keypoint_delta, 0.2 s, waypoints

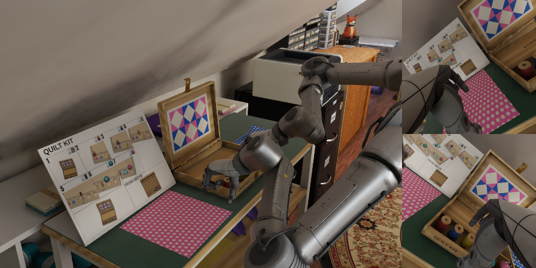R 172 631 1196, -15 98 10, -83 -18 53, 47, tips 11 7 134, 16 95 135, 7 47 80, -11 43 71. L 48 633 1012, -15 98 10, 83 18 -53, 48, tips 11 -7 134, 16 -95 135, 7 -47 80, -11 -43 71. Base. Camera 738, 0 40 92, 100 0 0

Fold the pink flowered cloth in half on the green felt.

R505500505503502497496500502t500500500i501500500m500500500r500500500 L505499506503500495496498500t500501500i500500500m500500500r500500500 B500556500
